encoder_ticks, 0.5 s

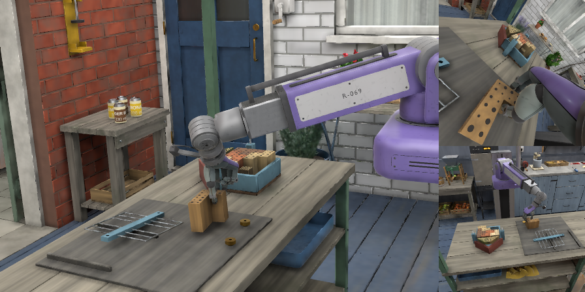R joints -25 75 73 -35 -90 114, 560 121 91, 0 0 -100, 10 -100 0, 27, tips 15 25 122, 23 68 123, 5 68 123, -8 30 72, -16 31 63. Torso joints 710. Base. Camera -116 1520 674, 41 -87 -28, -91 -42 -5
1759,2907,73,1654,1025,3348,27,15,25,122,23,68,123,5,68,123,-8,30,72,-16,31,63,710,0,0,2048

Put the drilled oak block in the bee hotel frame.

1812,2978,69,1625,1103,3125,13,18,52,112,22,56,120,5,54,118,-8,28,67,-16,30,60,710,0,0,2048
